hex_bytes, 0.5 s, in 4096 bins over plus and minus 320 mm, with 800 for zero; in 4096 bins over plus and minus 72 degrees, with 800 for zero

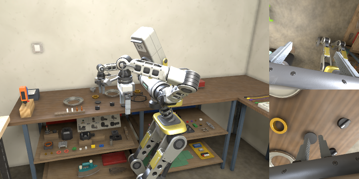R -273 691 1769, 0 100 0, 83 0 -55, 23. L -43 445 957, 0 100 0, -26 0 97, 110. Base. Camera 789, 0 35 94, 100 -1 0

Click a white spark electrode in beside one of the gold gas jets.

52076B8207FA80260BC99800800800800800800000800800800
